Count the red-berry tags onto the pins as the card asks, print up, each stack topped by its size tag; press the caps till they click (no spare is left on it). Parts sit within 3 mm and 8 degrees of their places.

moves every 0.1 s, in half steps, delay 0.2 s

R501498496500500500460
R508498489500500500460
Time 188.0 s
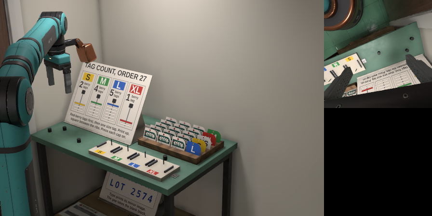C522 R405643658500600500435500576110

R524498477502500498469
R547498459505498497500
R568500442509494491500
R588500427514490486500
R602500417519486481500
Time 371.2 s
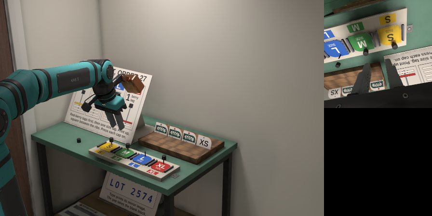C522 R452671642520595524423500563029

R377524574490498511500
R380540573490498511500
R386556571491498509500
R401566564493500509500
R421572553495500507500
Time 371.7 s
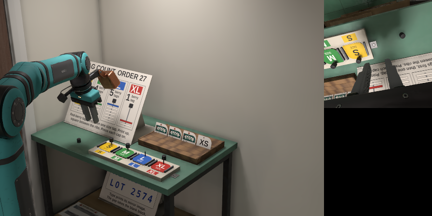C522 R428676657514598517422501563029

R446568536
R468560523
R484544512
R493530505
R498516502
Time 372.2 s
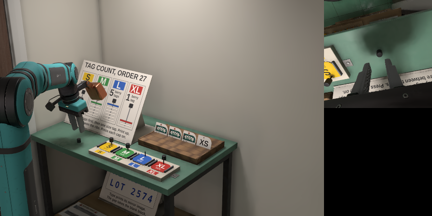C522 R417689665511598514422500563029

hold
hold
hold
R498514498498500502500
R498528498
R498536498
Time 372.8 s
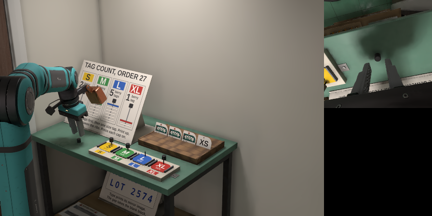C522 R416691666511598514422500563029

R498532498
R498522498
R500512498
R500506498
R500502498500500500477
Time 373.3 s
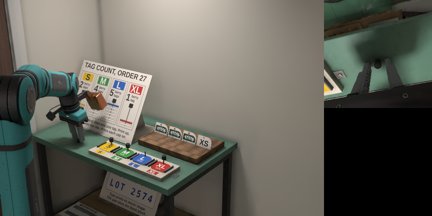C522 R416698666510599513422500563029

hold
hold
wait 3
R501488496
R503476494
R517462484
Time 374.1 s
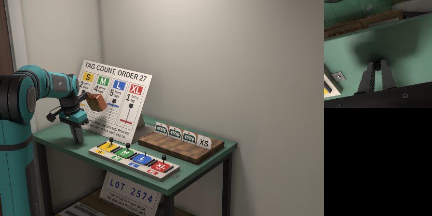C522 R416699666510599513422500563014

R537456471
R566456453
R591460437
R613466420
R627470410
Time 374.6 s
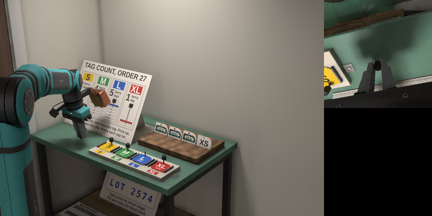C522 R423692661510599513422500563014

R638476404
R642480403
R644484403501502496500
R642486404
R633492411
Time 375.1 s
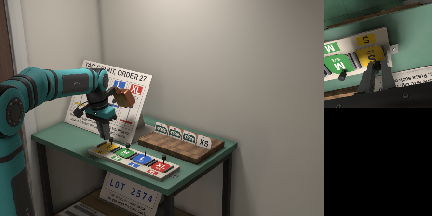C522 R450686643509599514422499563014

R621496422
R599502436498500498500
R578506451
R552508467
R531508481
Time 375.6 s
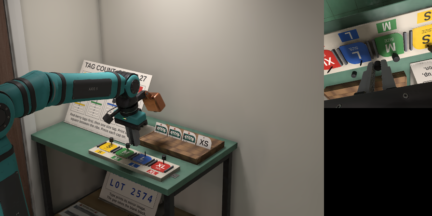C522 R475686627510598514423499563014

R516506490
hold
hold
hold
R498502500
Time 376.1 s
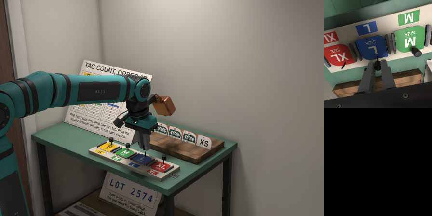C522 R481687624511598513423500563014

R498508500
R498512500
R498512498
R498514498
R498516498
R498516500
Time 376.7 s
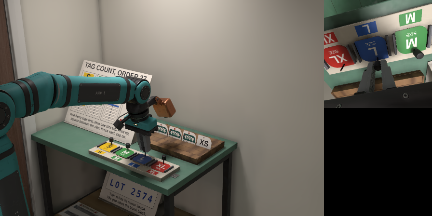C522 R481689624511598513423500563014

R498512500
R500510500
R500512500
hold
hold
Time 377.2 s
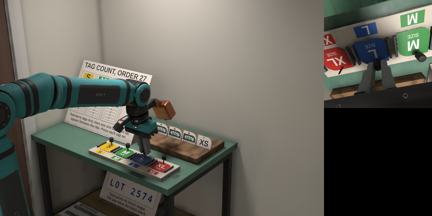C522 R481691624511598514423500563014

R498502500
R498494502
R498492502
hold
hold
hold
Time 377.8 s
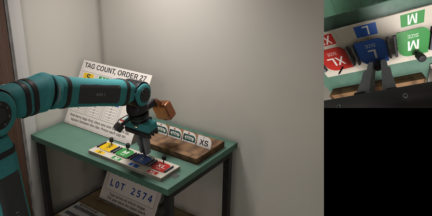C522 R481691624511599513423501563014

R498498498500500500500
hold
hold
hold
R498498500500500500516
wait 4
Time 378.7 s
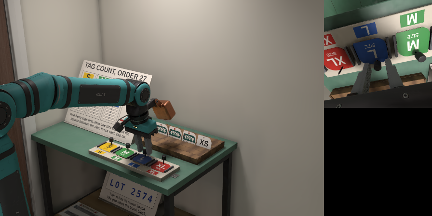C522 R481691624511599513423501563030

hold
R505486505502500500500
R514478512506500501500
R534476517510502503500
R552482518512504504500
R566492506506502503500
R567502496500498500500
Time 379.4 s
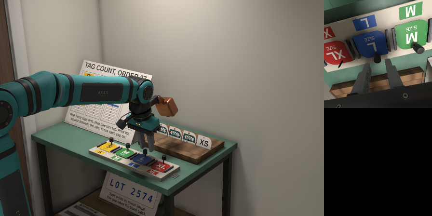C522 R485688626510598517423497564030

R558510491494496497500
R544516493492496497500
R527514498
R514510500
R506506501
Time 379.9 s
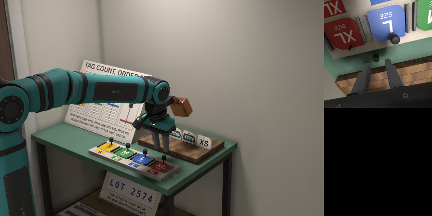C522 R497690626510598515422499563030

hold
hold
hold
R498512500498500500500
R498526502496502499500
R498534502
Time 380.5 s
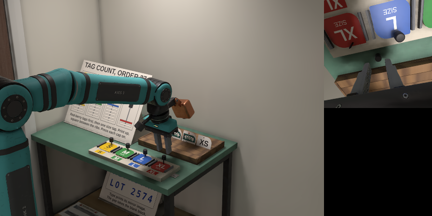C522 R498691626510598514422499563030

R498532500
R496524497500500498500
R498516498
hold
R498502500500500500477
